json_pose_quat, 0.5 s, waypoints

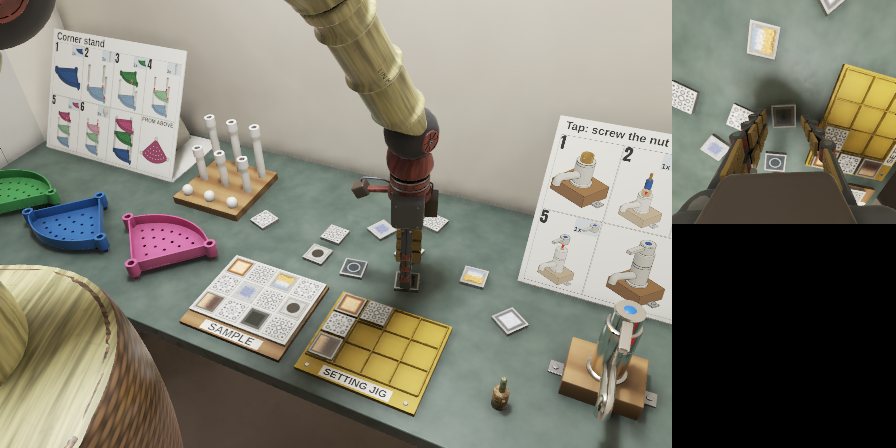R 464 -475 46, 0 0 -100, -99 11 0, 56. Camera -285 -439 773, 76 9 -64, 7 -100 -6
{"arm": {"position": [0.464, -0.475, 0.046], "rotation": [0.000, 0.669, -0.743, -0.001], "gripper": 0.056}}

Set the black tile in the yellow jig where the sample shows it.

{"arm": {"position": [0.464, -0.474, 0.026], "rotation": [0.000, 0.669, -0.744, 0.000]}}
